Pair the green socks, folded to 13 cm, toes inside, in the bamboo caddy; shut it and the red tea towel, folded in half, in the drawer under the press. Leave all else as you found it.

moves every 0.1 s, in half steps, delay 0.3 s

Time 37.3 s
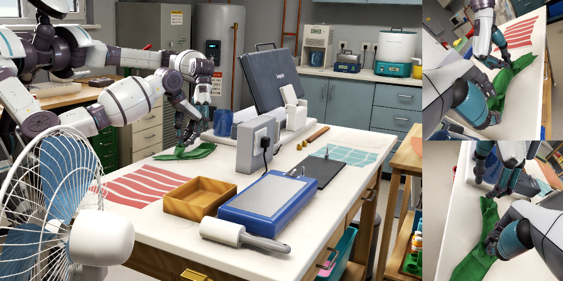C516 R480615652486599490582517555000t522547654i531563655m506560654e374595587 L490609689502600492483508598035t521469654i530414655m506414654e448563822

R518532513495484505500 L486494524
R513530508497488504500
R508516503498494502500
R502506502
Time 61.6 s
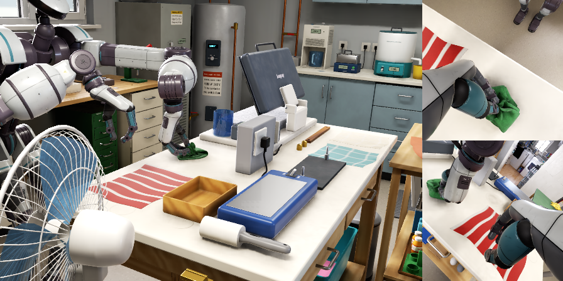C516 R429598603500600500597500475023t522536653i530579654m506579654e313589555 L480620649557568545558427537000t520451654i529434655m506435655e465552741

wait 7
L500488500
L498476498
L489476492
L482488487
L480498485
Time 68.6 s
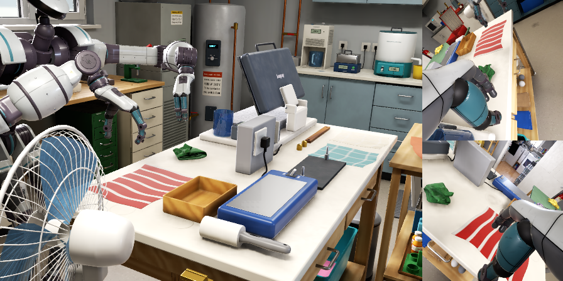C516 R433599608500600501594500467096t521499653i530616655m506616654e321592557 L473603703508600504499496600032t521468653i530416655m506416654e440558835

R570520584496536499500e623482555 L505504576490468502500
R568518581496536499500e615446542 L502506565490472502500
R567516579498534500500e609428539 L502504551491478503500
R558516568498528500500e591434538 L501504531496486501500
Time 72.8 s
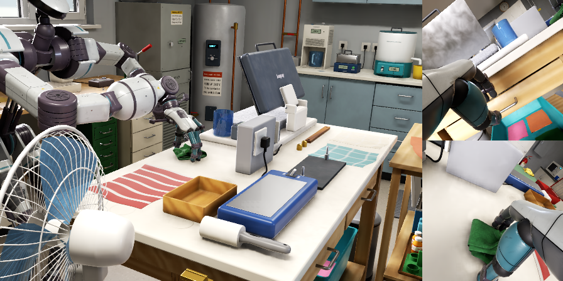C516 R482625651501600499562498422104t521495653i530620655m505620654e385577589 L486650769553578468433562541032t521468653i530416655m506416654e381562874

Rm500501501
Rt501501500
R500506500t500502501m500499501
R500508500t500505500i500496500m500495500 L513506496498500498500
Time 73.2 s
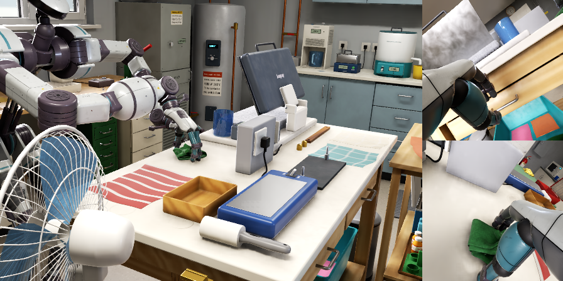C516 R482625651501600499562498422105t521495653i530620655m506620654e385578589 L486654770558574467435567537032t521468653i530416655m506416654e391558871

R500512500t500506500i500495500 L530514488497500495500
Rt500505500 L545522483497500495500
R502512498t500507501i500495500m500494501 L552526480497500493500
Rt500508501i500495500 L554530480497500493500e587498447
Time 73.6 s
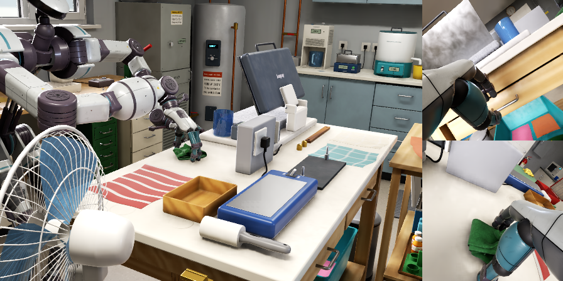C516 R481625651501600499562498422104t521496653i530620655m506620655e385578589 L486654770559574467436567537032t521468653i530416655m506416654e393557870

Ri500495500 L554530480497498493500e572512450
Ri500495500m500495500 L547528481499498496500e555520460
Ri500495500 L545526481499498496500e546526463
Rt500507500i500495500m500495500 L539524482499500496500e535528469
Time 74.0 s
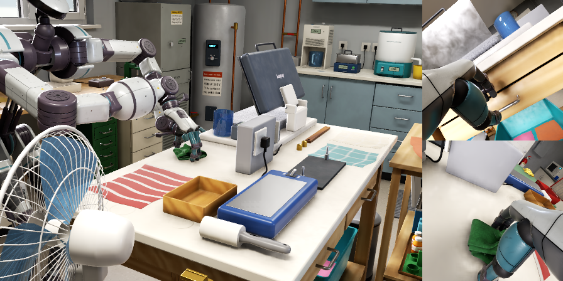C516 R482625651501600499562498422097t521497653i530612655m505617654e385578589 L497659766562570464439572534032t521468653i530416655m506416654e411556861

Ri500495500m500495500 L528522486e521520481
Ri500495500m500495500 L522520491e517516484
Rt501508500i500495500m501495500 L520516491e514516486
Rt501508501i500495500m500495501 L520516491e512514488
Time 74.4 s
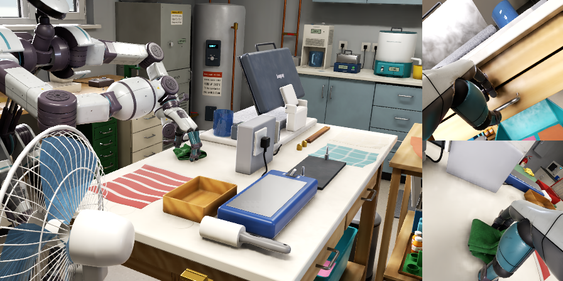C516 R482625651501600499562499422092t521499653i530608655m505615654e385578589 L506665762564567463441574533032t521468653i530416655m506416654e421560854

Rt501508501i500495500m500495501 L516518488e512518486
Rt500508501i500495500m500495500 L516518490e512518486
Ri500495500m500495500 L515518492e510516487
Ri500495500m500495500 L511512494e505512493
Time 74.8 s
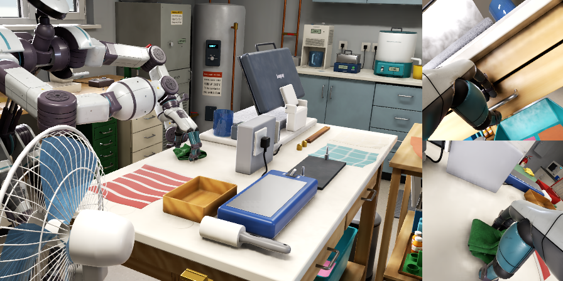C516 R481625651501600499562499422085t521502653i530605654m506610654e385578589 L511668760565567463442574533032t521468653i530416655m506416654e424564851

Rm500495500
Ri500495500m500495500 L505504497500500500500
Ri500495500m500495500 Lm500498501
Rm500495500 Lm500497501
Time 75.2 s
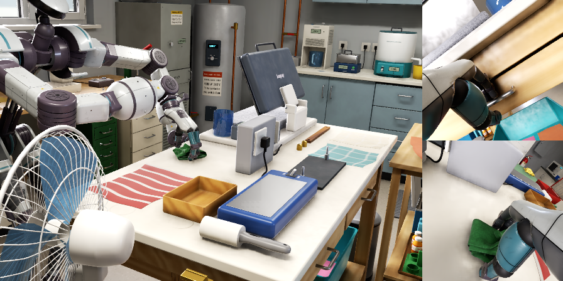C516 R481625651501600500563499422078t521505653i530600655m506606654e384578589 L513671759565567463442574533031t521468653i530416655m506418654e426567848

Ri500495500m500495500
Rt501506500i500495500m500495500 Lm500496501
Ri500495500m500495500
Rt501506500m500495500
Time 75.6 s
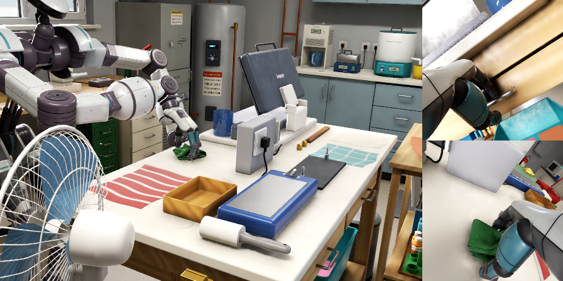C516 R481625651501600500562499422074t521505653i530598655m506600654e384578589 L513671759565566463442575532031t521468653i530416655m506418654e426567848

Rt500507500i500495500m500495500
Rt500507500i500495500m500495500 Lm500495501
Rt500507500i500495500m500495500 Lm499495502
Rt500508500i500494500m500495500
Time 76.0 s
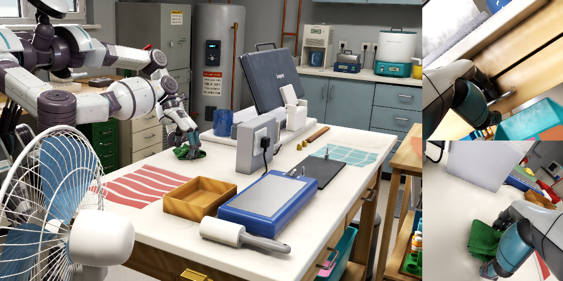C516 R481625651502600500562499422069t521507653i530597655m506594654e384578589 L513671759565566463442575532032t521468653i530416655m506417654e426567848

Rm500495500
Rt500508500m500495500
Rt500508500i500493499m500495500 Lm500495501
Rm500495500
